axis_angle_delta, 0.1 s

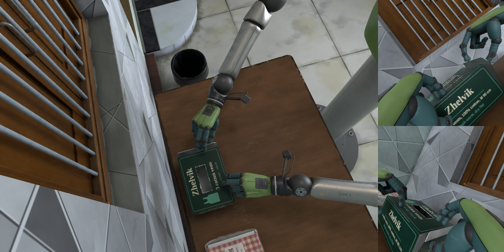R 667 89 102, 28 63 -72, 59 48 65, 40, tips 15 19 125, 24 74 125, 6 74 125, -10 40 66, -21 39 60. L 616 238 81, 65 -18 -74, -71 20 -68, 41, tips 15 -19 125, 23 -74 126, 6 -76 126, -10 -40 66, -21 -39 60. Camera 701 390 1099, 1 -36 -93, -97 21 -9

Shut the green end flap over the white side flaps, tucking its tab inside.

right position: -0.4 -0.8 -0.2; rotation: -0.69 -0.72 0.00 3.2; gripper: 4.0; thumb: 0.0 0.0 -0.1; index: 0.0 0.0 0.0; middle: 0.0 0.0 0.0; ring: 0.0 0.0 -0.1; little: 0.0 0.0 0.0
left position: 0.0 0.0 -0.7; rotation: 0.07 0.99 0.12 1.1; gripper: 2.6; thumb: 0.0 0.0 0.0; index: 0.0 0.2 0.0; middle: 0.0 0.8 -0.1; ring: 0.0 0.0 0.0; little: 0.0 0.0 0.0
